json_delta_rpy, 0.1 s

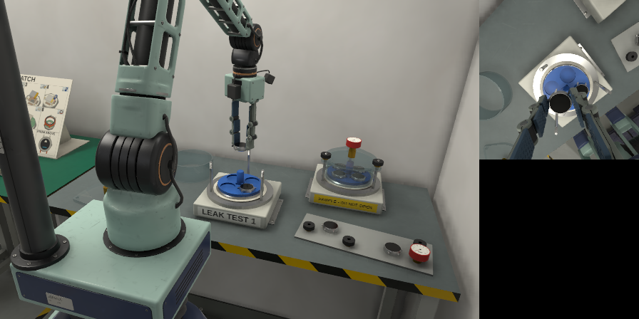R 477 -59 1050, 0 0 -100, -44 -90 0, 41. Base. Camera -475 -323 1437, 87 25 -41, 29 -96 3

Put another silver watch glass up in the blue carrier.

{"arm": {"position": {"x": 2.5, "y": 5.8, "z": -20.9}, "rotation": {"roll": 0.2, "pitch": 0.0, "yaw": 1.9}, "grip": 0.25}}
